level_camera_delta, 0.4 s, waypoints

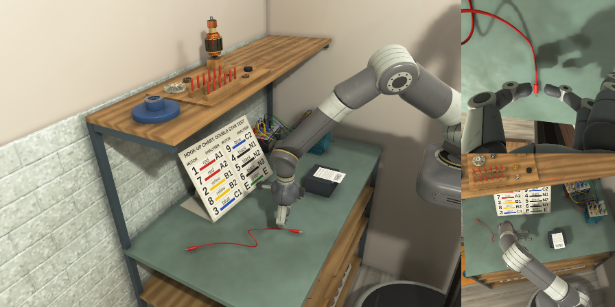R 148 852 1002, 2 100 6, 35 -7 94, 21, tips 0 -23 158, 30 124 158, 0 21 160, -30 122 159. Base. Camera 910, -3 49 87, 100 6 0

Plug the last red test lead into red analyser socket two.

R535504487498496500500t500500501i500501500m500500500r500503497 B500500500
